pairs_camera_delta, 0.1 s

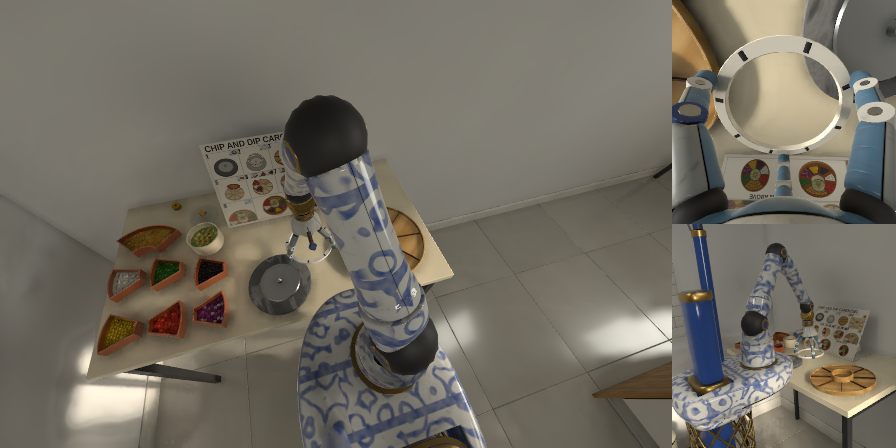R -88 56 812, 1 57 82, -98 -17 13, 142, tips 0 -83 146, 72 41 146, -72 41 147. Base. Camera 775, 0 -57 -82

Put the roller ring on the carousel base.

position x=-44 y=+44 z=-30 rotation rx=-0.5 ry=+0.6 rz=+0.8 grip=-7 thumb thumb_x=+0 thumb_y=+9 thumb_z=+3 index index_x=-12 index_y=-7 index_z=+5 middle middle_x=+12 middle_y=-7 middle_z=+5 | base forward=+0 left=+0 turn_left=+0.0
